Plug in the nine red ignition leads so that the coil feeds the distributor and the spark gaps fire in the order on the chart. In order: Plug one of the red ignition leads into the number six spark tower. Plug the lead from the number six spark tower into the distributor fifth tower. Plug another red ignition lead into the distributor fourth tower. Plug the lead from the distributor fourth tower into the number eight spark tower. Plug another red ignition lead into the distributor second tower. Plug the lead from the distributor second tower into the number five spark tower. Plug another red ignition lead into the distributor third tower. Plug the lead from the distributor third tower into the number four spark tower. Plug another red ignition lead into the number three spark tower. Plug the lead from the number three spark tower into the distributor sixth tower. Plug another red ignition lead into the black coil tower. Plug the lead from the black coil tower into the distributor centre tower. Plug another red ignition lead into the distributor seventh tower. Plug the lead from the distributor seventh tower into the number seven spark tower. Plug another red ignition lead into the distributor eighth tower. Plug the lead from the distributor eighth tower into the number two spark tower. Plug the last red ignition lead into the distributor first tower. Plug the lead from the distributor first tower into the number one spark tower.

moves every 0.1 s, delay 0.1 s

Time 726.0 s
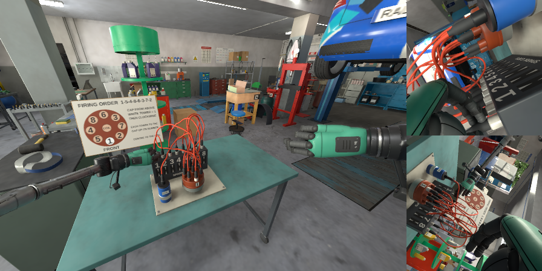C526 R568549340485532594402505483024t515527624i523566626m506567625r490540566l479539560e626525222 L439600398519523595402505518007t511466624i525445625m508442626r490457556l478458551e396558280 E500522

hold
hold
L500497501t506465483i501516493m498515492
hold
hold
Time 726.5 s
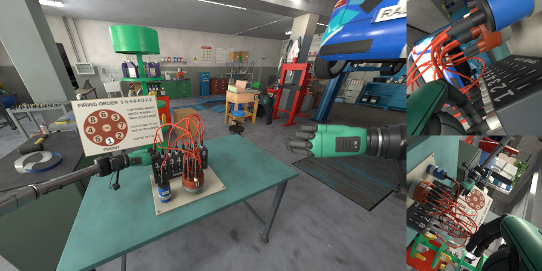C526 R568549340485532594402505482024t515527624i523566626m506567625r490540566l479539560e626525221 L439600398519524595402505518008t509466623i519444625m507442626r490457556l478458551e396558279 E500522

Lt505466483i499517492
hold
hold
hold
Lt503465483i494517492
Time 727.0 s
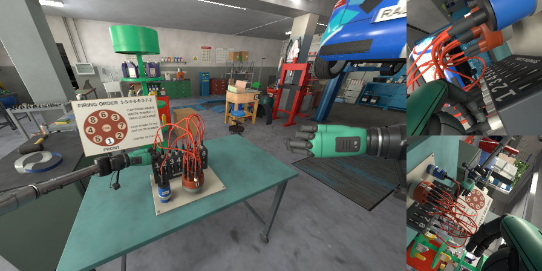C526 R568549340485532594402505483024t515527624i523566626m506567625r490540566l479539560e626525222 L439600398519524595402505518007t510466623i526446625m507441626r490457556l478458551e396558280 E500522

L500500500500500500500
hold
Li491517491
L499499500
Lt502478492i494512495m499509496
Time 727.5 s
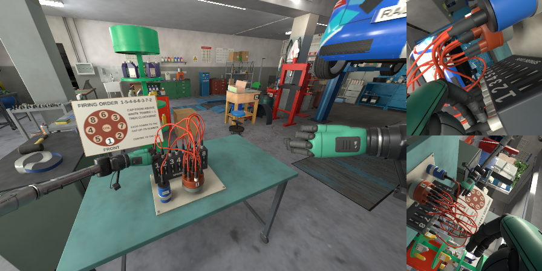C526 R568549340485532594402505483024t515527624i523566626m506567625r490540566l479539560e626525222 L439600398519524595402506518006t509465623i527447624m507441626r490457556l478458551e396558280 E500522

Lt501496499i501502499m500502499
Lt501501500i502500500m500499500
Lt500501500i502499500m500499500
Lt500501500i501499500m500498500
Lt499502499i501498499m500498499
Lt502505500i500491500m500494500r500501502l500501501
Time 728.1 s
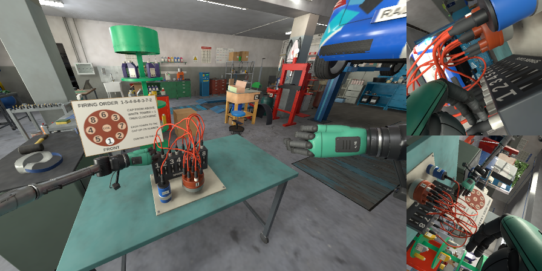C526 R568549340485532594402505483024t515527624i523566626m506567625r490540566l479539560e626525222 L439599398519524595402505518012t510468624i529444625m507439626r490457556l478458551e395558280 E500522

Lt504504500i498490500m499496499r500500504l501502505
Lt504502501i496492501m499498500r500502504l500501503
Lt503499501i497498501r500502506l501502505
L499498495i497500501r500502505l501501504
L496494483500502500500i498501500r500501505l501501504
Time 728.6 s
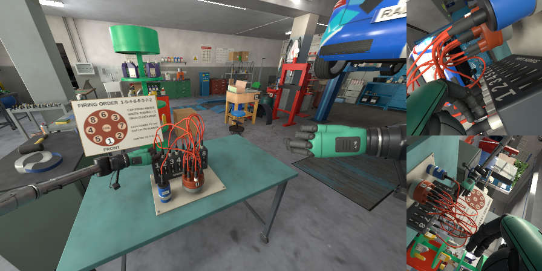C526 R568549340485532594402505482024t515527624i523566626m506567625r490540566l479539560e626525222 L439600398519524595402505518023t513472624i526434625m506435625r490459561l478460555e396558279 E500522

L491488469500504500500t501500500r500500502
L486482453500506499500r500500502
L486477442501508497500t501501500i499499500m500498500r500500501l500500501
L493475437501511496500
L501477443500512495500m500499500
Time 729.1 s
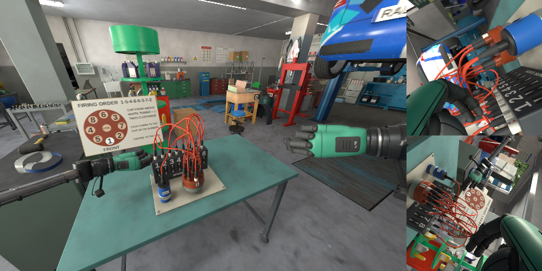C526 R568549340485532594402505482024t515527624i523566626m506567625r490540566l479539560e626525222 L434593379526523594403507525022t515472625i524435625m506435625r490460566l479461559e382553264 E500522

L505482458500510496500i500499500
L505489475500507497500
L503495489
L501499497500502499500
hold
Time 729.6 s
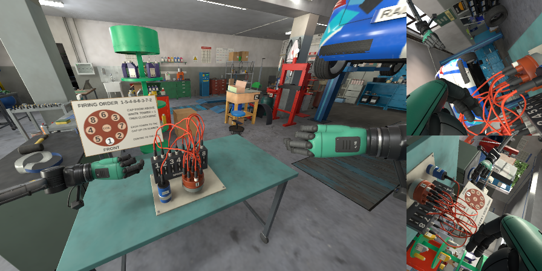C526 R568549340485532594402505482024t515527624i523566626m506567625r490540566l479539560e626525222 L435584360540520589408512538023t515472625i523434625m506434625r490460566l479461560e375549250 E500522

hold
hold
hold
hold
hold
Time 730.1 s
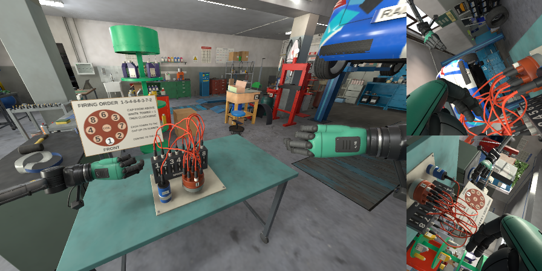C526 R568549340485532594402505482024t515527624i523566626m506567625r490540566l479539560e626525222 L435584360541520589409512539023t515472625i523434625m506434625r490460566l479461560e375549251 E500522

hold
hold
hold
hold
hold
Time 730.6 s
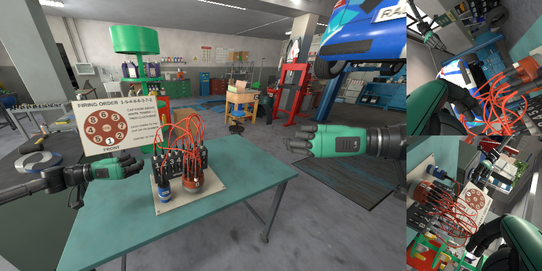C526 R568549340485532594402505483024t515527624i523566626m506567625r490540566l479539560e626525222 L435585360541520589409512539023t515472625i523434625m506434625r490460566l479461560e375549251 E500522

done
